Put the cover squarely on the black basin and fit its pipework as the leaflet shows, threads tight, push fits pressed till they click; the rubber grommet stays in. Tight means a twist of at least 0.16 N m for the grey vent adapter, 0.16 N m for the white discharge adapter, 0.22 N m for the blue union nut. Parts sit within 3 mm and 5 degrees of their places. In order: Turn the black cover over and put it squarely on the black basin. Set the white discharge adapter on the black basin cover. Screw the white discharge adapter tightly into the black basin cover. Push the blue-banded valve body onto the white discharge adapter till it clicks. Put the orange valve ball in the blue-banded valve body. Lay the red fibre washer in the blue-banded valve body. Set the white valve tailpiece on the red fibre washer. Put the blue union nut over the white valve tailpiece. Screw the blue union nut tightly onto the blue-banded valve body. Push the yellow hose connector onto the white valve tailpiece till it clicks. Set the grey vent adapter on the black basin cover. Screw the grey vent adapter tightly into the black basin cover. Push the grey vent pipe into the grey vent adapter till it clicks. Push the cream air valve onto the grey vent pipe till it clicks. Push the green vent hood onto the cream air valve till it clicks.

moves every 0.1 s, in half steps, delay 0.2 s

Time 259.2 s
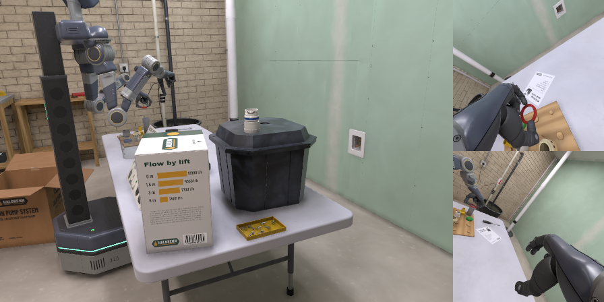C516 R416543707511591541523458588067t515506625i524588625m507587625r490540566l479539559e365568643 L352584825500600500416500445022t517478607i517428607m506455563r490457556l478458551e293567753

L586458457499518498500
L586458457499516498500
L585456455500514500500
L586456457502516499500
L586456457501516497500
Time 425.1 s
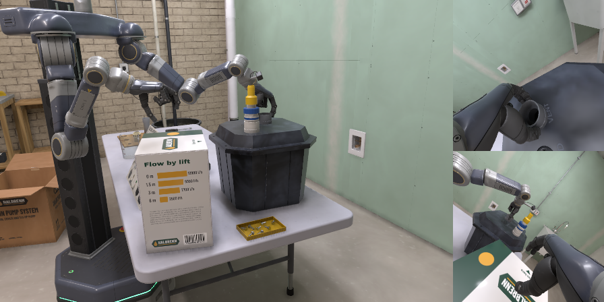C516 R448543516538591518582458538067t515506625i524588625m507587625r490540566l479539559e366568515 L537563595500600500414500449053t515487625i524419625m506419625r491460565l478461559e456538629

L498500501500550500500t500496499e489512538
L498500501500556500500m500502499r499499498l500499498
L498498501500550500500t500496499
L498498501500528500500
hold
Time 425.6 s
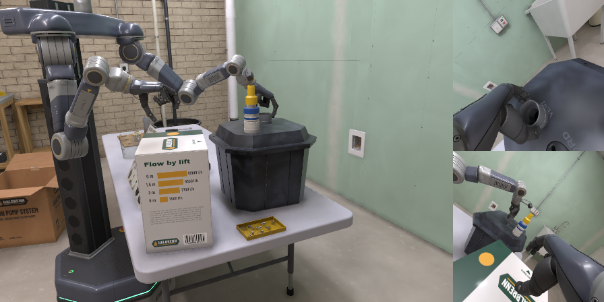C516 R448543516538591518582458538067t515506625i524588625m507587625r490540566l479539559e366568515 L537563595500600500402500482052t516486624i524420625m506420625r490459561l479460556e454541636

hold
Lt499491500i500504500m500504500
Lt500475496i499512499m500512498
Lt502457487i498521496m499520495r500499499l501500499
Lt504449479i497526494m499525492r500499497l500499498
L497506499
L498512501t505448478i498529493m500526491r500499497l500499498
L500518500500502500500l500500498
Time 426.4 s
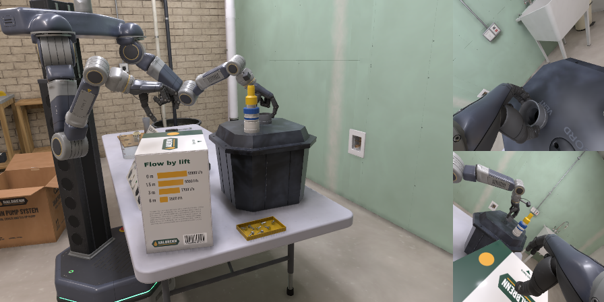C516 R448543516538591518582458538067t515506625i524588625m507587625r490540566l479539559e366568515 L537563595500600500401500490048t515484624i524421625m505422625r490458560l478459554e453542637

L500524500500504500500m500527491r500499498
L500524500501514502500
L498524501499528503500
L498524501499534503500
L498524501501534502500
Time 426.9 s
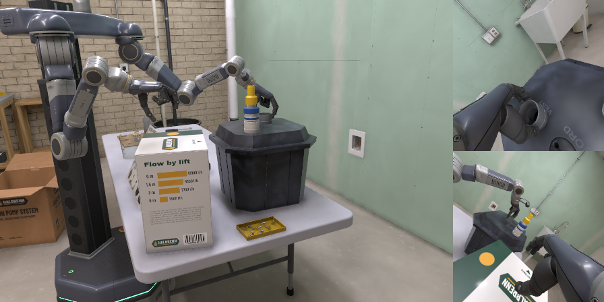C516 R447543516539591518582458538067t515506625i524588625m507587625r490540566l479539559e366568515 L537563594501600500400501495047t513484624i525422625m506422625r490457556l478459552e453542638

L498524501501536502500
L498524501501534502500
L498524501501520502500
hold
hold
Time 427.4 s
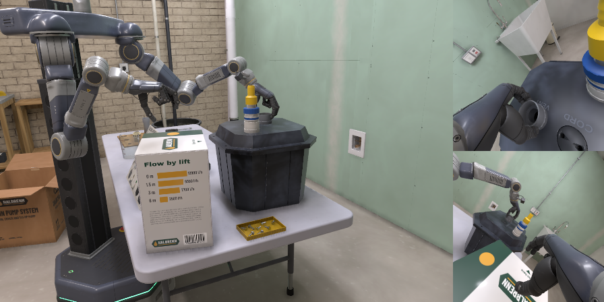C516 R447543516539591518582458538067t515506625i524588625m507587625r490540566l479539559e366568515 L537563595501600500404501527047t513484624i525423625m506422625r490457556l478459552e452542642

L498524501499514503500
L498524501499526503500
L498524501501530502500e498498515
L498524501501532502500
L498524501499532503500
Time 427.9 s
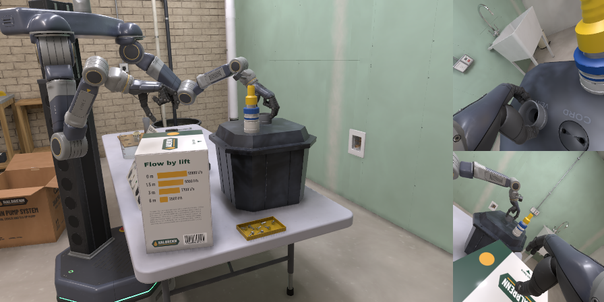C516 R447543516539591518582458538067t515506625i524588625m507587625r490540566l479539559e366568515 L537563595501600500408501539047t513484624i525423625m506422625r490457556l478459552e452542643

L497524499499530503500
L497524499500518500500
hold
Lt505447477i497527493m500525491l501499499
L497524499499502503500
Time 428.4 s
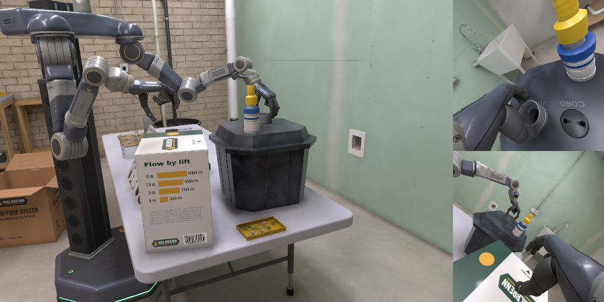C516 R447543516539591518582458538067t515506625i524588625m507587625r490540566l479539559e366568515 L537563595501600500420501560047t516485625i525422625m506423625r490457556l478459552e453539646

hold
hold
L494524499501512502500
L494524499501522502500
L496524498501524502500
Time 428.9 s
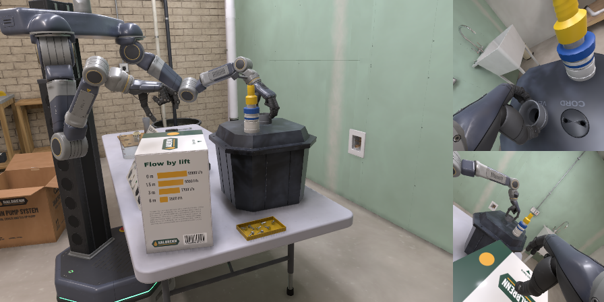C516 R447543516539591518582458538067t515506625i524588625m507587625r490540566l479539559e366568515 L537563595501600499420501560047t516485624i524422625m506423625r490457556l478458551e453539646

L494524499499524503500
L494524499499516503500
hold
hold
L493524497501512502500
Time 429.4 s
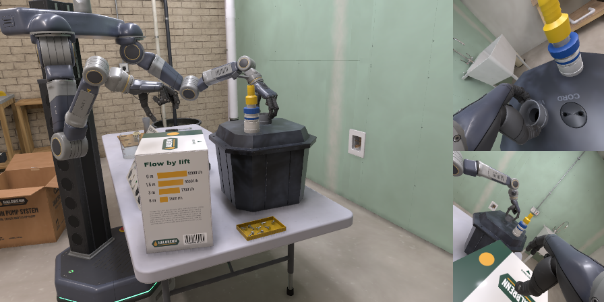C516 R447543516539591518582458538067t515506625i524588625m507587625r490540566l479539559e366568515 L537563595501600499431501573047t518485624i524422625m506423625r490457556l478458551e455537646

L493524497501522502500
L494524499501526502500
L494524499499524503500
L493524497499516503500
hold
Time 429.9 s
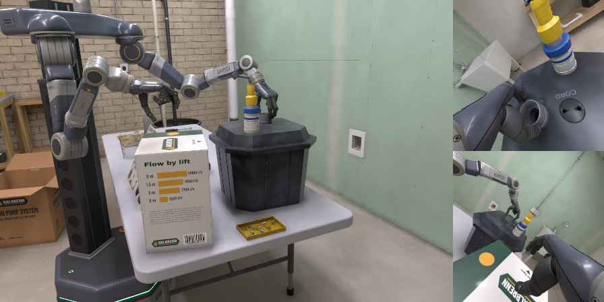C516 R447543516539591518582458538067t515506625i524588625m507587625r490540566l479539559e366568515 L538563595501600500440501580047t519485624i524422625m506423625r490457556l478458551e456535645

hold
L491522496501514502500
L491522496501524502500
L491524496501528502500
L491522496499526503500t498448477
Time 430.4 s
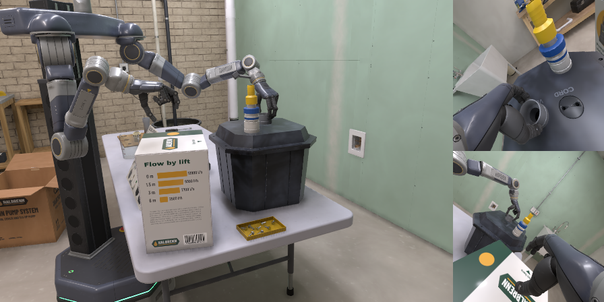C516 R447543516539591518582458538067t515506625i524588625m507587625r490540566l479539559e366568515 L538563595501600500447501585046t523484624i523421625m505424625r490457556l478458551e457534645

L488522496499518503500
hold
hold
hold
L493522500502492503500
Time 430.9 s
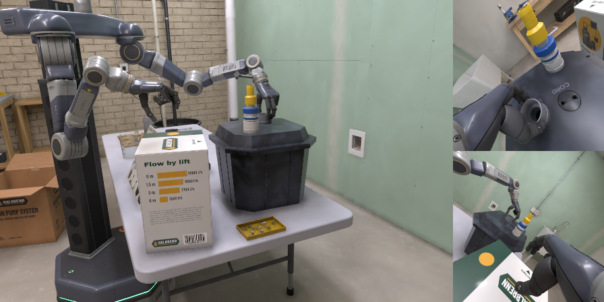C516 R447543516539591518582458538067t515506625i524588625m507587625r490540566l479539559e366568515 L538563595501600499459502591045t529483624i522421625m505425625r490457556l478458551e459531644

L494520502502482503500t495460487i499522496m501517494
L494510502501486502500t498485498i499508500m500506499
L497498502t502500500i499499500m499500500
L497496502t503502500i500498500m499499500
Lt503502499i500497499m500498499
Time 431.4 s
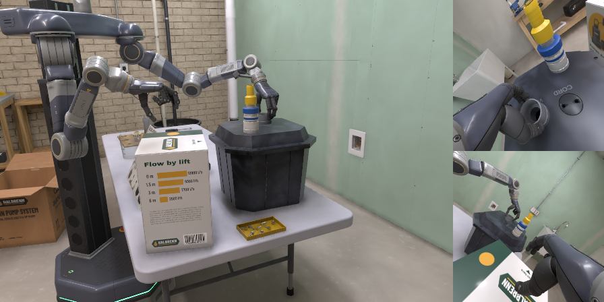C516 R447543516539591518582458538067t515506625i524588625m507587625r490540566l479539559e366568515 L538563595500600499451501587048t526485624i523420626m505424625r490457556l478458551e458533644

Lt502503499i500496500m500497500
Lt494511500i500488500m501488500r500501502l500502503
Lt490509501i501490500m502486500r500502506
L499500498t489505501i501496500m502492500r500501504l501502506
L496500498t491497500i501504499m501503500r500501507l501502507
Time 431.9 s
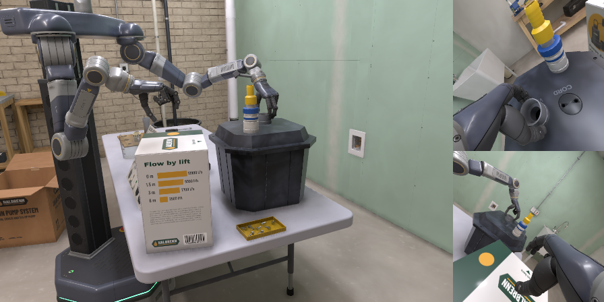C516 R448543516538591517582458538067t515506625i524588625m507587625r490540566l479539559e366568515 L537563595500600500451500587066t526493624i523410626m505415625r490458557l478459552e458533645

L491498496i500504500m500505500
L489498498i500505500m500505500r500501504
L492500498t500496500m500501500
Lt500499500i500501500m500501500
Lt500491500i500508500m500508500
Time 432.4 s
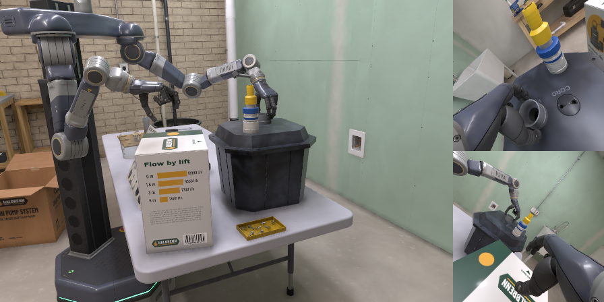C516 R448543516538591518582458538067t515506625i524588625m507587625r490540566l479539559e366568515 L536563595500600500451500587063t515492624i524413625m506415625r490460566l479462560e457534645

Lt500488500i500512500m500512500
Lt500488500i500512500m500508500
Lt500499500i500501500m500501500
Lt501490499i499503500m500504499r500500498l500499498
Lt501481497i499508499m500509498r500500497l501500497
Lt502478496i499512499m500512497r500500497l501500497
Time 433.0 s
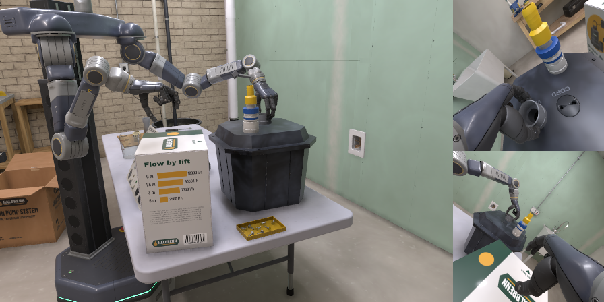C516 R448543516538591518582458538067t515506625i524588625m507587625r490540566l479539559e366568515 L536563594500600499451500587051t515485625i524420626m506419626r490460566l479461560e457534645

L498498501i499512498r500500497l501500497
Lt501478495i499513498m500514496r500500497
Lm500514497r500500497l500500498
Lr500500497l500500498
hold
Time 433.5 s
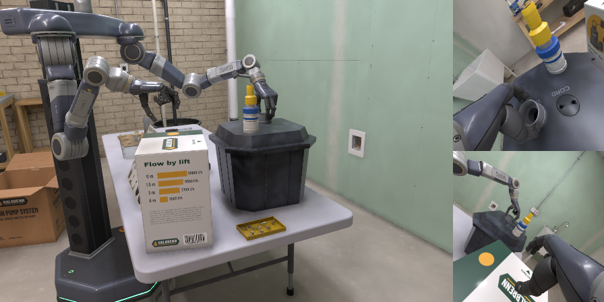C516 R448543516538591518582458538067t515506625i524588625m507587625r490540566l479539559e366568515 L536563595500600500451500587049t515483624i524420626m506419625r490460561l479461555e457534645

Lr500499498l500499498
L498498504
hold
L499498506r500499498l500499499
L499498506
L499498506
Lr499498499l500499499
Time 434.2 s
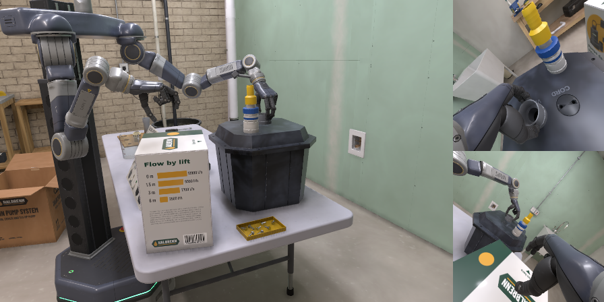C516 R448543516538591518582458538067t515506625i524588625m507587625r490540566l479539559e366568515 L536563595500600500451500587049t516483624i524420626m507419625r490459557l479459552e457534645

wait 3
Lt501485498i499508499m500509498
Lt500497500i500502500m500502500
Lt500501500i500499500m500499500
Lt500502500i500498500m500498500
Lt500503500i500497500m500497500
L498498501t500507500i500495500m500496500r500501501l500500501
Lt499509500i499492500m500493500r500502504l500502504
Li499495500m500496500l500501503
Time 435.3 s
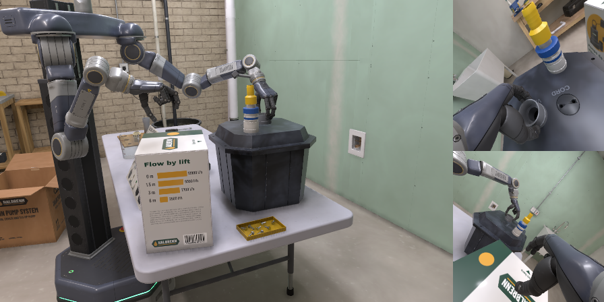C516 R448543516538591518582458538067t515506625i524588625m507587625r490540566l479539559e366568515 L536563596500600500451500587054t516486624i525416626m507416626r490457556l478458551e457534645

Li499500500m500499500r500501506l501502505
L497494499r500501505l501500503
L497470499r500500504l500500503e509484506
L497446507500498500500r500500502l500500502
L489452535500490500500r500500502
